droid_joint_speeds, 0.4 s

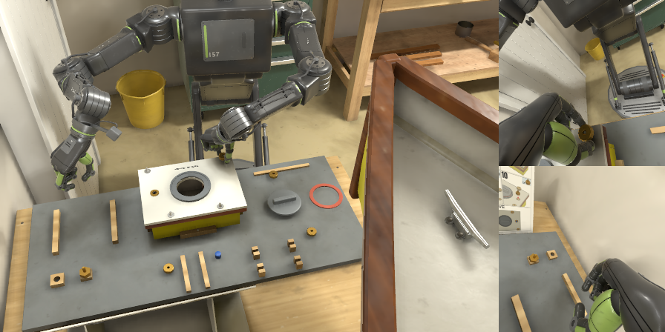R joints 76 51 -59 83 42 -97 68, 588 -417 189, 0 0 -100, 66 -75 0, 10, tips 17 29 107, 17 65 108, 6 43 74, -10 40 66, -21 39 59. L joints 89 4 -89 59 124 -93 -95, 450 -44 131, 2 2 -100, 87 48 3, 13, tips 16 -28 125, 15 -66 125, 7 -46 63, -10 -43 56, -22 -41 51. Torso joints 376. Base. Camera 1475 -74 1095, -71 7 -70, 9 100 1

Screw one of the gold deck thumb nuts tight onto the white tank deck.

[-0.01, 0.01, 0.00, 0.00, 0.00, 0.01, 0.00, 0.90, 0.000, 0.000, 0.000, 0.000, 0.000, 0.000, 0.000, 0.000, 0.000, 0.000, 0.000, 0.000, 0.000, 0.000, 0.000, 0.15, 0.66, -0.23, 1.11, -0.36, 1.44, 2.05, 0.81, -0.003, 0.007, 0.000, 0.000, -0.006, 0.000, -0.001, 0.005, 0.022, 0.001, 0.005, 0.016, 0.001, 0.004, 0.014, 0.001, 0.000, 0.000, 0.000]
